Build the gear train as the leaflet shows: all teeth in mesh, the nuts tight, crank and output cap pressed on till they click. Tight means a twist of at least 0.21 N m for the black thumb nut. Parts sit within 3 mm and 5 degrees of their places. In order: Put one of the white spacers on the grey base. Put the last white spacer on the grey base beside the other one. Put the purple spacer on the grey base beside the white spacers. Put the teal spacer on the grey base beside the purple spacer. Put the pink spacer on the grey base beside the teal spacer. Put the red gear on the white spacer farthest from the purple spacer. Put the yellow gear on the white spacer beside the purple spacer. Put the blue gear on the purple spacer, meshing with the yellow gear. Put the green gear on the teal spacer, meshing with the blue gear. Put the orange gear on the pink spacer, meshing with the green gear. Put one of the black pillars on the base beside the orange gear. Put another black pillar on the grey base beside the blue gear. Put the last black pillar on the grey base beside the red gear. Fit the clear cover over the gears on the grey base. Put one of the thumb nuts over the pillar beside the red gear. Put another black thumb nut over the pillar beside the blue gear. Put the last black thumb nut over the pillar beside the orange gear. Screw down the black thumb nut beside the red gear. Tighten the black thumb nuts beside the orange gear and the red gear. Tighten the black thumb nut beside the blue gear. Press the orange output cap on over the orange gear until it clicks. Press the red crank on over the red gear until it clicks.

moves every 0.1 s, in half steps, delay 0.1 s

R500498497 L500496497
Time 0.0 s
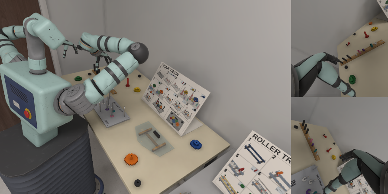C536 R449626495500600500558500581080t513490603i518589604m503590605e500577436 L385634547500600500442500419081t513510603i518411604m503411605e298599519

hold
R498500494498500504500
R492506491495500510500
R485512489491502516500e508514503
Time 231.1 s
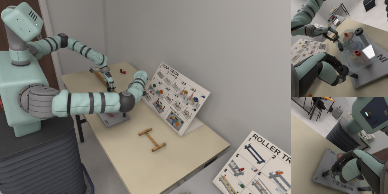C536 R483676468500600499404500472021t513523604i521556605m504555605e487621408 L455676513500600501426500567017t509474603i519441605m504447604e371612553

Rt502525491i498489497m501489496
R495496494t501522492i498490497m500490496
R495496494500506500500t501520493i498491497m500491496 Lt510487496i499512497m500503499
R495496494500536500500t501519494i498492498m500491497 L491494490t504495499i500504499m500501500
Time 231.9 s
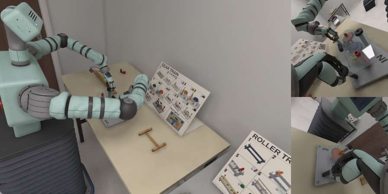C536 R483676468500600499405501530021t508521604i521555605m505556605e490622393 L454676512500600500426500567023t507477604i519439605m504445605e371612553

R497496497503578500500t507522493 L493494495t502502500i500497500m501498499
R499496499503548500500 L495482497t503502500i500499500
R499496499t511521494i498493498 L496468496t503502500m501499499
R497496500500504500500 L494460487500496500500t503507500i500498500m501494500
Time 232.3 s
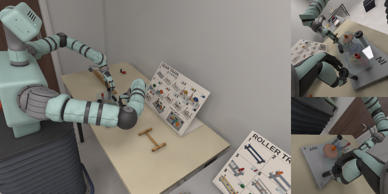C536 R483676468500600500422500562021t505522603i521555605m506557605e490622384 L453672511500600500426500567028t509480604i519437605m505442604e371610553

Rt513520494 L492458475500488500500t503506501i501498500
L489470470501478501500m500495501
L489488467501470501500m500498501
Rt513521493 L487498461500466500500
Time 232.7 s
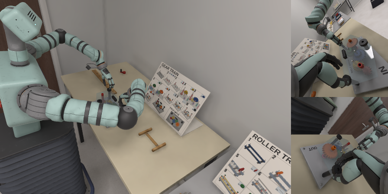C536 R483676468500600500422500562022t507522604i521555605m506557605e491622384 L452667506500600501416499554038t512486604i520436605m505436605e371604553

L484500455500466500500
L484502452500466500500
R497496497 L484502452499466499500
L484500452499466499500
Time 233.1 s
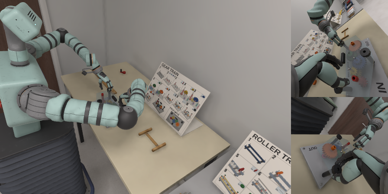C536 R483676468500600500422500562022t508522604i521555605m506557605e491622384 L450668497500600501406499534038t512486605i520435605m505436605e374604552

Rt513521493i498492497 L484502452500466500500
L484502452500466500500
L486500454500466500500
Rt513523492i498491497 L484500455500466500500
